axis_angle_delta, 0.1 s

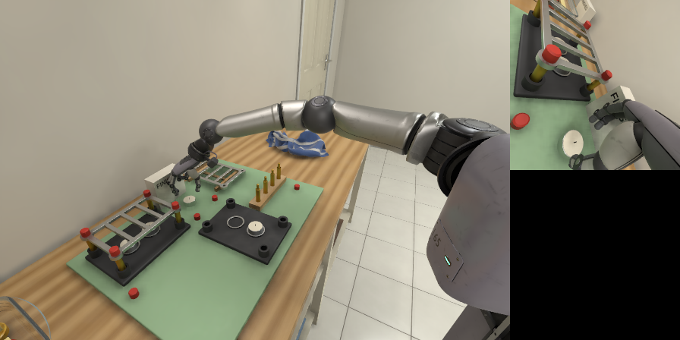R 691 -227 64, -1 0 -100, 93 37 -1, 49, tips 13 9 104, 20 70 105, 5 70 106, -9 34 55. Base. Camera 329 312 497, 22 -83 -51, -97 -25 -2

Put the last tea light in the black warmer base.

position: 0.0 0.0 0.0; rotation: -0.40 -0.66 -0.64 0.3; gripper: 4.8; thumb: 0.0 -0.1 0.0; index: 0.0 -0.1 0.0; middle: 0.0 0.0 0.0; ring: 0.0 0.0 0.0
base: 0.0 0.0 0.0
